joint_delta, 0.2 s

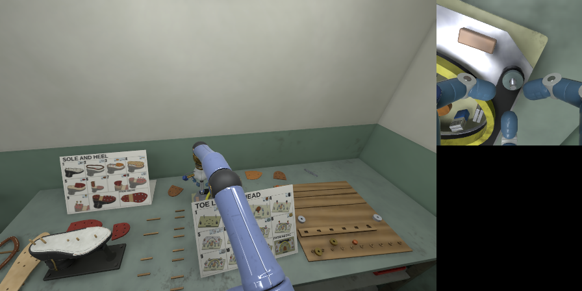R joints -11 66 -3 45 3 69 16, 687 111 96, 0 1 -100, 99 -13 0, 32, tips 0 -24 132, 21 12 132, -21 12 132. Torso joints 583. Base. Camera 28 137 807, 82 -14 -56, -16 -99 0

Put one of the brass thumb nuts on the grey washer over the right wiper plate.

R520421505584494496452507t500496500i503502500m497502500
